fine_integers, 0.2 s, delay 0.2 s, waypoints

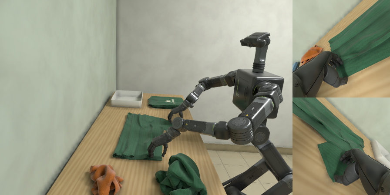R 443 -204 29, 3 0 -100, 100 0 3, 50, tips 15 15 125, 21 80 125, 4 80 126, -13 80 122, -28 81 110. L 579 252 22, 2 0 -100, -100 0 -2, 44, tips 15 -17 124, 21 -76 125, 4 -76 125, -13 -77 122, -27 -79 109. Base. Camera 624 1339 678, 3 -96 -29, -100 -5 5
44342,-20434,2882,22052,22114,266,4996,1494,1457,12453,2127,7953,12535,419,7952,12558,-1300,8010,12150,-2767,8134,10951,57872,25233,2201,-22168,22061,-254,4371,1487,-1742,12436,2088,-7597,12534,388,-7630,12524,-1280,-7749,12180,-2738,-7890,10904,0,0,0

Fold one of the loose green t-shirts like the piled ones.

44305,-20429,1664,22083,22131,265,4992,1504,1436,12453,2123,7958,12532,423,7957,12554,-1297,8027,12153,-2761,8152,10948,58868,25223,1526,-22124,22003,-201,4389,1503,-1728,12436,2091,-7541,12533,383,-7671,12529,-1285,-7899,12175,-2746,-7976,10957,32,-15,-2
